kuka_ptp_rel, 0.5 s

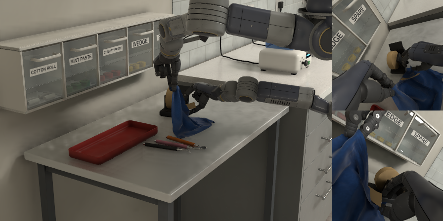R joints 87 -24 -104 90 -73 -35 63, 558 -37 898, 60 0 -80, 76 -31 57, 18, tips 16 30 124, 23 63 125, 6 64 126, -10 40 66, -21 39 59. L joints 36 101 -105 82 113 -40 -11, 560 78 1003, -4 -4 -100, -64 77 0, 0, tips 16 -41 126, 25 -50 126, 9 -50 127, -10 -43 56, -22 -42 51. Torso joints 602. Base. Camera -152 1496 1443, 44 -84 -31, -89 -46 -1

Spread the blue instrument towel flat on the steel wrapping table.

R: PTP_REL {A1 2.49, A2 -0.93, A3 -1.00, A4 1.92, A5 12.33, A6 -1.99, A7 -16.48}
R: GRIP(18.3)
